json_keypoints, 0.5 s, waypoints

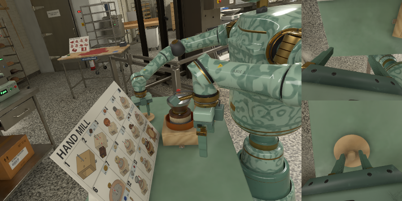R 576 -223 32, 0 0 -100, -95 -33 0, 42. L 334 331 219, 0 0 -100, -39 -92 0, 108. Base. Camera 439 838 598, 7 -91 -41, -99 -2 -14
{"right": {"points": [576.0, -222.7, 152.4, 605.2, -212.8, 32.4, 546.8, -232.9, 32.4]}, "left": {"points": [334.5, 330.6, 339.2, 309.6, 272.1, 218.9, 359.3, 390.2, 219.4]}, "base": [0.0, 0.0, 0.000]}

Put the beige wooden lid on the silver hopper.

{"right": {"points": [576.3, -221.8, 157.7, 592.1, -217.5, 37.7, 560.3, -228.4, 37.8]}, "left": {"points": [334.5, 330.6, 339.1, 309.5, 272.1, 218.9, 359.3, 390.2, 219.4]}, "base": [0.2, 0.0, 0.000]}
